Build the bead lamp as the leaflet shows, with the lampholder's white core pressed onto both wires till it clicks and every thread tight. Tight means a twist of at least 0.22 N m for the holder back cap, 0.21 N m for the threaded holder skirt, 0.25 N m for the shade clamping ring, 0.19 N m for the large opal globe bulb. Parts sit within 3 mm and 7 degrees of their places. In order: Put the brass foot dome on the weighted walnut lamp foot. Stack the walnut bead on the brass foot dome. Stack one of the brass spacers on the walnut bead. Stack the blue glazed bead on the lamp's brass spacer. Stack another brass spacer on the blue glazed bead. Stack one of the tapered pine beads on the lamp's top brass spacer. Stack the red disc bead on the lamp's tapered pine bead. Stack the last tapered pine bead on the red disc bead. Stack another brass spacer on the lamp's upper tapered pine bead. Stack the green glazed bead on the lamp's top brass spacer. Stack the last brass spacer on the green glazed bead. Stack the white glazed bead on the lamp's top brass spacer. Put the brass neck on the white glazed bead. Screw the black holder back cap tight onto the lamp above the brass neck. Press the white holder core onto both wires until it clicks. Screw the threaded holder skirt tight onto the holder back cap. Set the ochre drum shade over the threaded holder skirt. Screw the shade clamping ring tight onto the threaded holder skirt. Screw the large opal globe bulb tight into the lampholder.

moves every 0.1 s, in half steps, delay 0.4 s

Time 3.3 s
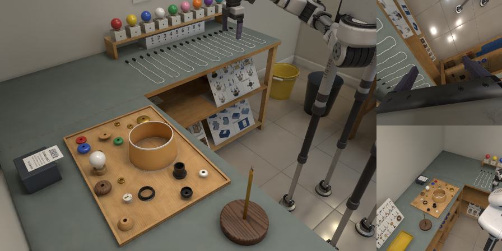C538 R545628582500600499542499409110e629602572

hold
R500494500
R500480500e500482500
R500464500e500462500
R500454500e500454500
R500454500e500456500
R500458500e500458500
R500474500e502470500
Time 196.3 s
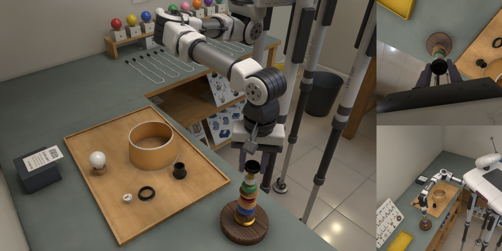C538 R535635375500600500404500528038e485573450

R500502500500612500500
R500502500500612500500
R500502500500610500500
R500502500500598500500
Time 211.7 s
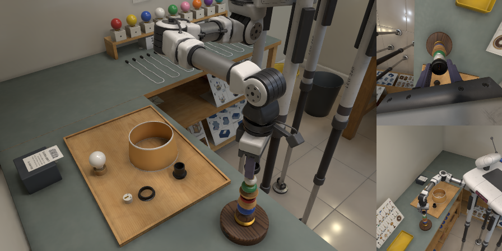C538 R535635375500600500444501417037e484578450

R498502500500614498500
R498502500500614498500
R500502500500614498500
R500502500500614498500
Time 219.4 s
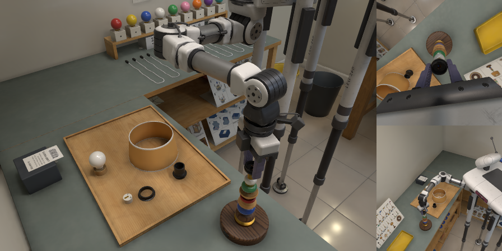C538 R535635375499600501507501400038e484580449

R498502498498618500500
R498502498500618500500
R498504498500618500500e504490498
R498504498500618500500
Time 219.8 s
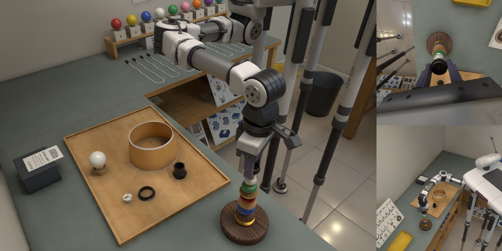C538 R535635375500600501428501430038e484578450

R498504498500618500500
R498504500500618500500
R498504500500618500500
R500504500500618498500
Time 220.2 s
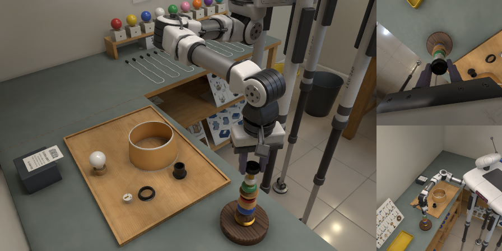C538 R535635375500600500400500499038e485575450

R500504500500618498500
R500504500500608498500
R500504500500594500500
R500504500500570500500
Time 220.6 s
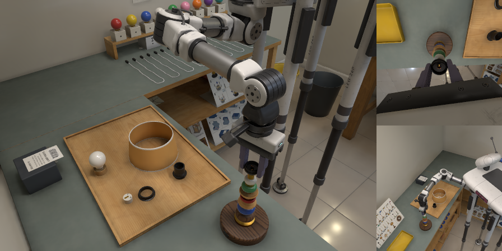C538 R535635375500600500434500575038e486572450

R500504500500548500500
R500504500500530500500
R500504500500518500500
R500504500500510500500
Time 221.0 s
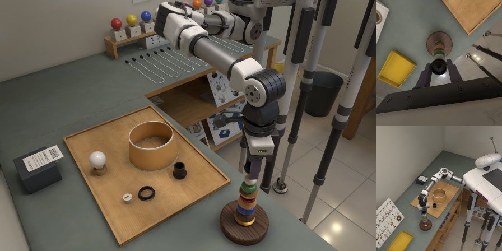C538 R535635375500600500513500599037e487567451

hold
hold
R500500500500500500500
hold
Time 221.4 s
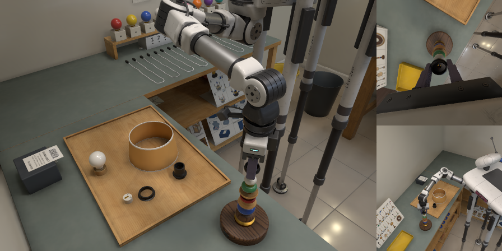C538 R535635375500600500531500595037e488566451

hold
hold
R500500500500500500511
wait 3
R496500500
R482494505
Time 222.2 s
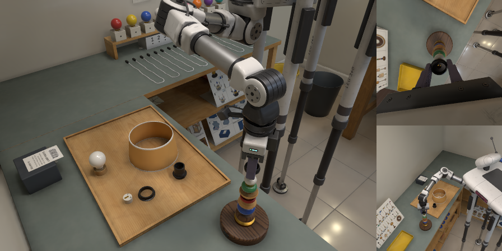C538 R535635375500600500532500595038e488565451

R461494510
R431512517
R405534522500498500500
R393546525
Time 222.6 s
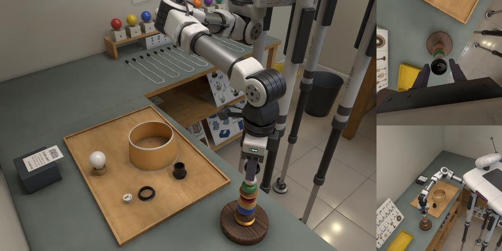C538 R535635375500600500532500595048e487565451

R393550525500496500500
R395550525
R395552525500498500500
R395552525500498500500
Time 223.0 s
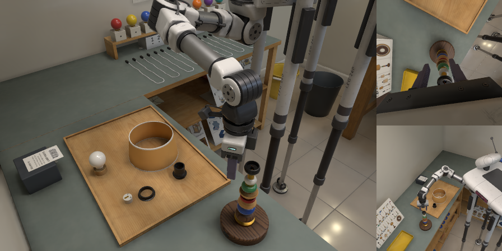C538 R518639379500600500531500595048e478568461

R395554525500496500500
R395554525
R395554523500498502500
R395554525500498502500
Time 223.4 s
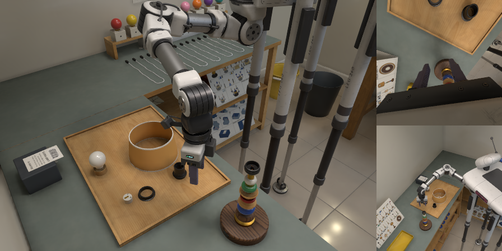C538 R496650384500600500529500596048e470574471

R397556523500496500500
R399558523
R407556522500498502500
R425546519500498502500
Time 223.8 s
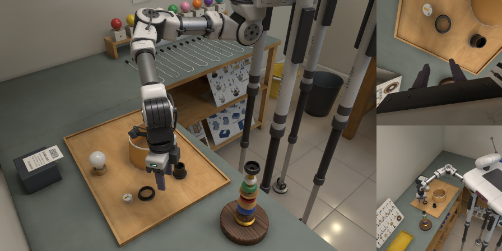C538 R476660389500600500528500596048e466580476

R447536514
R470528507
R484522503
R494516502
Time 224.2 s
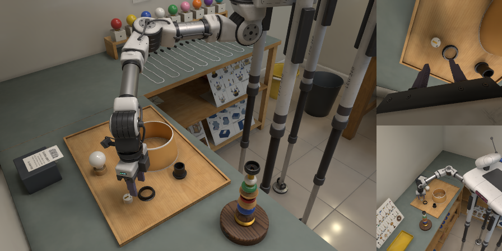C538 R453674395500600501525499597048e463590481

R498510500
hold
hold
hold
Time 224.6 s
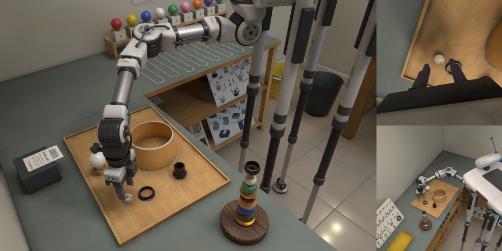C538 R447679396500600500525500597048e463593481

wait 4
R502518500500498500494
R502534502
R500536502
R498524500
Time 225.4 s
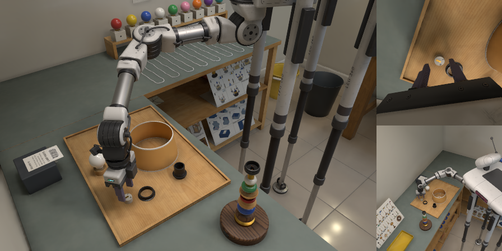C538 R447680396500600500525500597048e463593481

R500512500
hold
hold
hold
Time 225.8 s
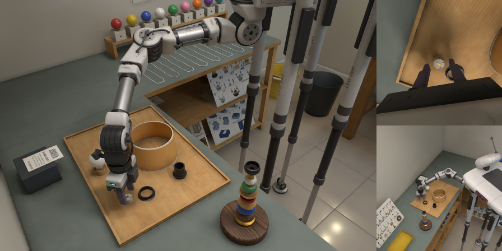C538 R447686396500600500524500597042e463597480

hold
hold
R500500500500500500478
hold
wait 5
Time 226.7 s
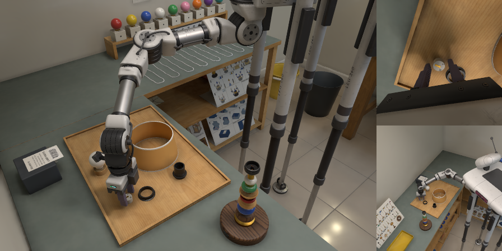C538 R447687396500600500524500597042e463597480

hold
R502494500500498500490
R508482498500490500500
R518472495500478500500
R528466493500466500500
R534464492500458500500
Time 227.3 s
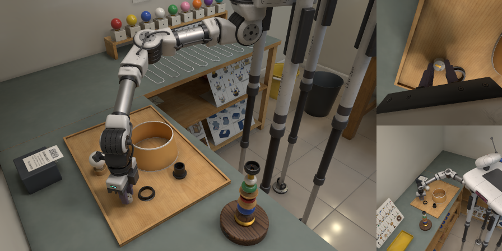C538 R447687396500600500524500597027e463597480

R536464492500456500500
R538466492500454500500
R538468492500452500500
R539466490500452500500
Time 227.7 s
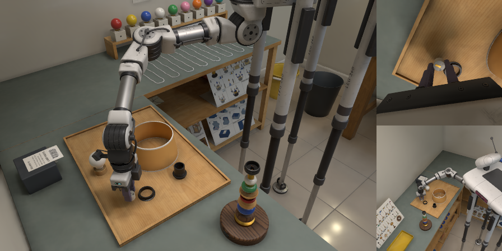C538 R452681395500600500505500600028e463593480

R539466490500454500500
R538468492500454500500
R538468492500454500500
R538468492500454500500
